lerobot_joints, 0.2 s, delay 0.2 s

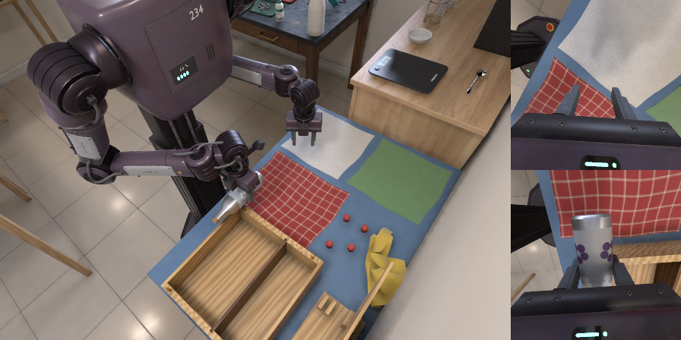R joints -22 10 -33 122 -31 -99 -25, 242 -40 126, 1 0 -100, 100 1 1, 47. L joints -38 -9 13 126 -25 -87 -48, 252 250 92, 0 0 -100, 84 54 0, 51. Torso joints 865. Base. Camera 647 -332 901, -45 39 -80, 75 65 -10
{"right_j1.pos": -22.4, "right_j2.pos": 10.2, "right_j3.pos": -33.3, "right_j4.pos": 122.0, "right_j5.pos": -31.2, "right_j6.pos": -98.8, "right_j7.pos": -25.4, "right_grip.pos": 42, "left_j1.pos": -37.8, "left_j2.pos": -8.9, "left_j3.pos": 13.3, "left_j4.pos": 125.9, "left_j5.pos": -24.9, "left_j6.pos": -86.8, "left_j7.pos": -48.0, "left_grip.pos": 46, "t1.pos": 865.0, "forward.pos": 0.0, "left.pos": 0.0, "turn_left.pos": 0.0}

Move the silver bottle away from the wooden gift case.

{"right_j1.pos": -9.2, "right_j2.pos": 4.4, "right_j3.pos": -46.0, "right_j4.pos": 110.6, "right_j5.pos": -20.1, "right_j6.pos": -101.3, "right_j7.pos": -24.9, "right_grip.pos": 32, "left_j1.pos": -45.0, "left_j2.pos": -10.3, "left_j3.pos": 15.0, "left_j4.pos": 129.4, "left_j5.pos": -29.1, "left_j6.pos": -82.6, "left_j7.pos": -61.7, "left_grip.pos": 36, "t1.pos": 864.4, "forward.pos": 0.0, "left.pos": -0.1, "turn_left.pos": 0.0}
